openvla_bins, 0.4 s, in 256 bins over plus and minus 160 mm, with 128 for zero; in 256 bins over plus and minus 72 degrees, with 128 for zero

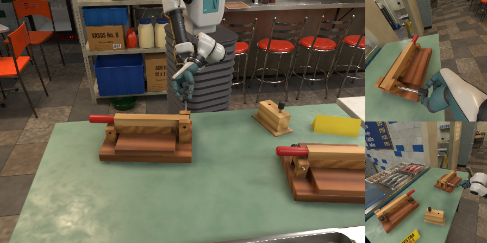R 11 -87 1079, 19 96 -21, -96 23 18, 6, tips 15 33 124, 15 62 125, 7 46 63, -10 43 55, -22 42 51. Base. Camera 1479, 0 -82 -57

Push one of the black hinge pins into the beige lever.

128 132 122 128 129 129 0 128 128 128 128 128 128 128 128 128 128 128 128 128 128 128 128 128 128
